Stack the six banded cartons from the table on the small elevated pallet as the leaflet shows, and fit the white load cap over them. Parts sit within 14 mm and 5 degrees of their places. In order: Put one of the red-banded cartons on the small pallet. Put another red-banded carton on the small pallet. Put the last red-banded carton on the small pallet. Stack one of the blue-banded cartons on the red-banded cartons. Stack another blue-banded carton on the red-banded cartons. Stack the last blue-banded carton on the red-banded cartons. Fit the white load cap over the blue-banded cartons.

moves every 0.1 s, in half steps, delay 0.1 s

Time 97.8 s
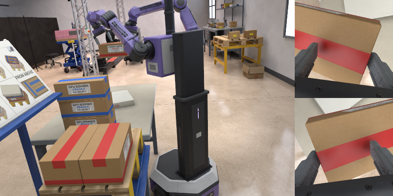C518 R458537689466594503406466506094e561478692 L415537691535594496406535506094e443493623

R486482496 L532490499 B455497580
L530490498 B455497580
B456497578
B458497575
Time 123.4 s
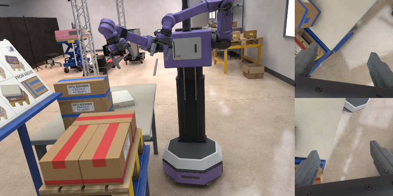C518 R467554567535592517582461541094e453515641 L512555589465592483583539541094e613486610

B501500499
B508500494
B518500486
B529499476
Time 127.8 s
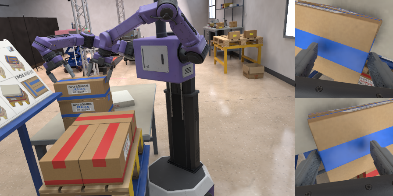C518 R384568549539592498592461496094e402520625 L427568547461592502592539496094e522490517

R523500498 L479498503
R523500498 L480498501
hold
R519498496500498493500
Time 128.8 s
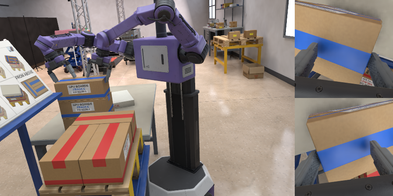C518 R384568550536593498593464496094e402519626 L426568547465594502594535495094e520491518

R519464496e503492492 L483460501
R521458497e503492492 L486452500
R522460495 L486454500
R522472495 L486466500
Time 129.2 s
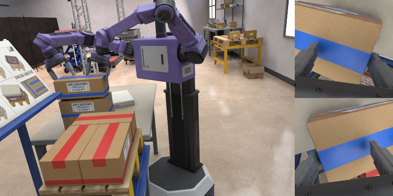C518 R384563550535594498593465495094e402518626 L426564548465594502593535495094e522490518

R519484496 L484476499
hold
R519496496
hold
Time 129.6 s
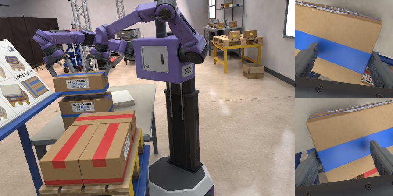C518 R384561550535594498593465495094e403517625 L426562547465594502593535495094e522490518

hold
B499500498
B495500491
B490500480
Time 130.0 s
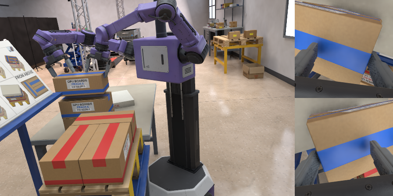C518 R384561550535594498593465495094e403517626 L426562548465594502593535495094e522490519

B484501467
R522494503 B479501454
L486490507 B474502444
R521496502 L486490507 B470502433
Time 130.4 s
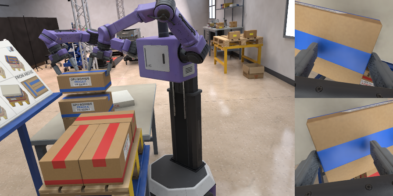C518 R386561570535594495593465486094e412517644 L427562564465594505593535486094e520490525

B466503425
B462504419
B458505414
B456505412
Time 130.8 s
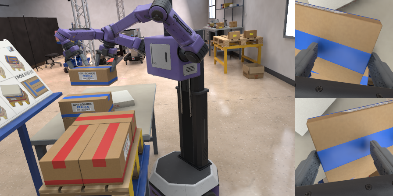C518 R394561611533593488588465468094e434517677 L433562596467594512588535467094e516490539

B455505411
B454506411
R519496486 B454506411
B454506415
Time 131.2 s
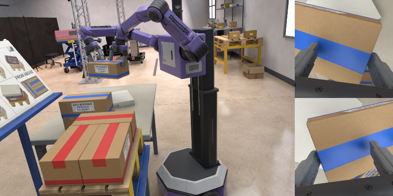C518 R415561657529594480577465447094e471517711 L449562633471594520577535446094e515490557

B456505420
B458505425
B460505430
B463504437
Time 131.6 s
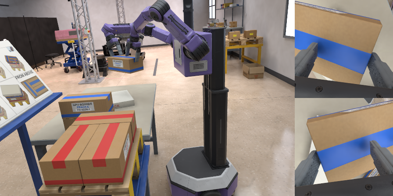C518 R445560693524594474562465430094e512517733 L472561662476594526562535430094e519490573

B468504446
R508498477 B473503454
L486492507 B477503462
B482502471
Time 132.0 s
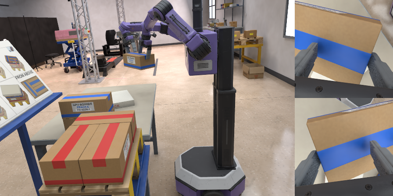C518 R469560713519594470551465422094e540517742 L491561677481594529551535421094e523490582

B487502479
R505498477 B493502489
R503498478 L487492508
hold
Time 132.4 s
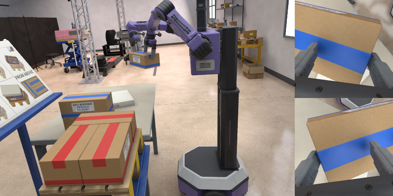C518 R476560716518594470548465420094e548517743 L497561680482594530548535419094e525490584

hold
hold
hold
hold
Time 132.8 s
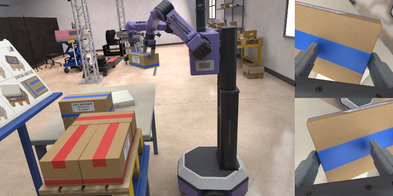C518 R475560716518594470548465420094e548517743 L496561680482594530548535420094e525490584

hold
hold
B500500500
hold
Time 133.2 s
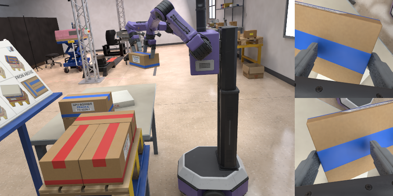C518 R475561716518594470548465420094e548517743 L496562680482594530547535419094e525490584

hold
B498500497
B494500490
B489500480
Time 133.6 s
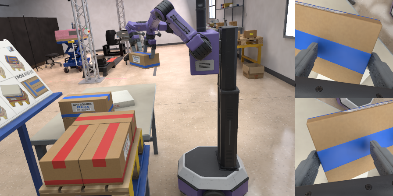C518 R477561718518594469546465419094e551517744 L497562682483594531546535419094e525490585

R514496483 L497490515 B483500472
B478501463
B473501456
R510494481 L498490513 B469501449
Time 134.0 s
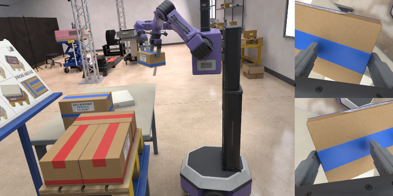C518 R498561730514594467536465414094e574517746 L514562691486594532536535414094e530490592

B465501442
B462502434
R509496479 B459502428
L500488514 B457502424
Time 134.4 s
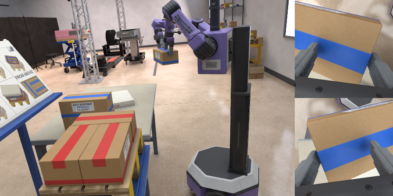C518 R535561743508593465519465409094e613517744 L544562702493594535519535408094e540490602

B456503420
B456503417
L498490513 B455503418
B456503420
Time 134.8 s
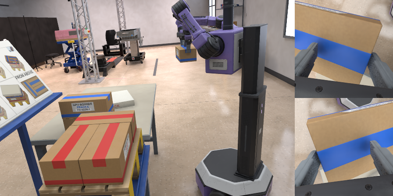C518 R584561749499593465497465407094e660517732 L582562708501594535496535406094e554490611

B457503421
B459503424
B462503430
B465502436
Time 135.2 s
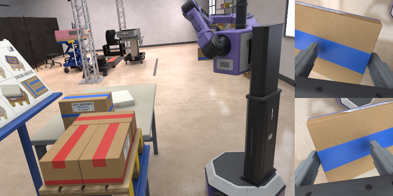C518 R629560744491594466476465410094e699517710 L618561704509594534475535410094e569490616

B469502444
B473502451
L500492514 B478501460
R485498483 B483501470
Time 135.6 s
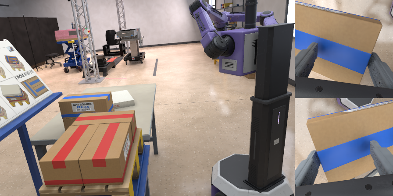C518 R658560735486594468463465414094e722517691 L641561697514594532462535414094e580490618

L499492516 B489501479
R481498485 B494501487
R481498485 L499492516
hold
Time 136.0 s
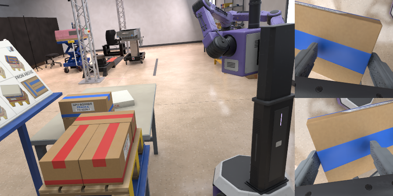C518 R665560732485594468460465416094e727517686 L646561695515594532459535416094e582490617

hold
R488498482
hold
hold
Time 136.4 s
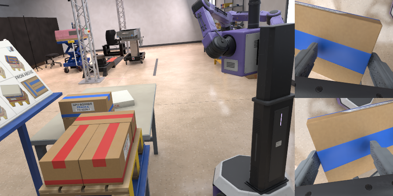C518 R665560732485594468459465416094e727517686 L646561695515594532459535416094e582490618

hold
hold
R483498479492500504500 L497492512508502496500 B500500500
R476496475492504504500 L486492507508506496500
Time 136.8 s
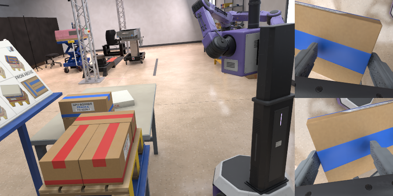C518 R665561732485594468459465416094e727517686 L646562695515594532459535416094e582490618

R465496465492512504500 L465490503508514496500
R453496455492520504500 L443490499509522494500
R438498442492528504500 L421490493509530494500e402518478
R426496434494534506500 L406492490509534494500e387530476
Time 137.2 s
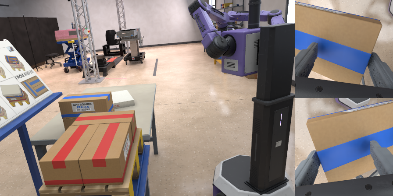C518 R660561729482594470451465420094e729516685 L638561693519594530450535421094e573491616

R420496428493538507500 L398494488508538496500e382540472
R417496426493540507500 L395494488506540494500
R415496422493542507500 L395494488506542494500
R413496421493542507500e500486493 L397494489507542493500
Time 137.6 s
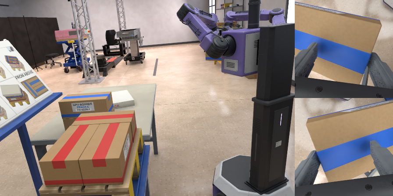C518 R650561720475594475434465433094e730513683 L620561690525594525434535434094e555497611

R410494422493540507500 L400494489507542493500
R409494421493540507500 L402494488507542493500
R409494421493540507500 L404494489504542493500e433556468
R407494419494542508500 L407496489504542493500e439556472
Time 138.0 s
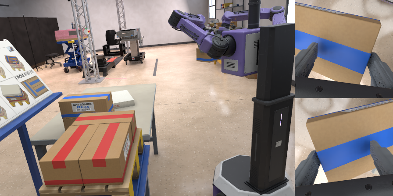C518 R637561710470594482421465450094e729509681 L602561687530593519421536451094e542505605

R407494419494542508500 L408494490504542493500e447554475
R404494420494542508500 L411496489506542492500
R403494422494540508500e453462488 L414496489504542491500
R401494421496540509500e445460485 L417496488503542492500
